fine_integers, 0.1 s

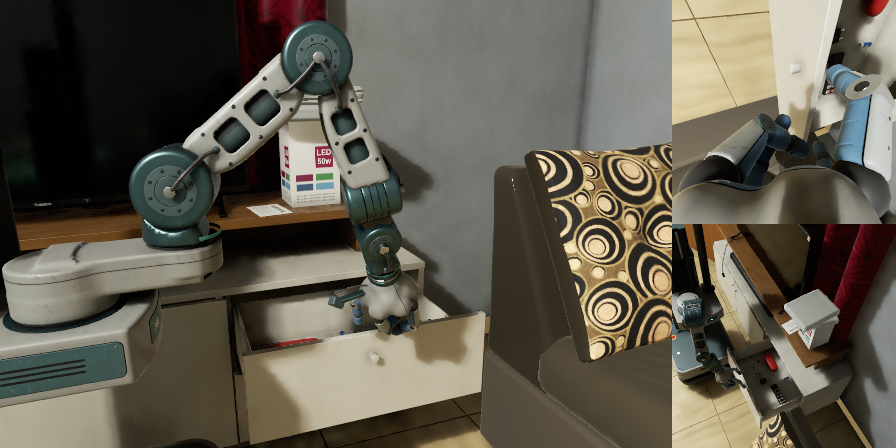R 603 72 210, 30 35 -89, 70 55 45, 32, tips 0 28 121, 81 0 158, 0 79 158, 0 0 150. Camera 230 -733 656, 29 92 -25, 95 -31 -2
60293,7153,20976,12471,26605,6949,3153,0,2835,12089,8056,0,15774,0,7889,15761,-35,0,15016

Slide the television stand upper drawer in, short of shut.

59034,4773,17340,11172,27289,6875,3158,0,2818,12121,8095,0,15797,0,7918,15812,-6,0,14996
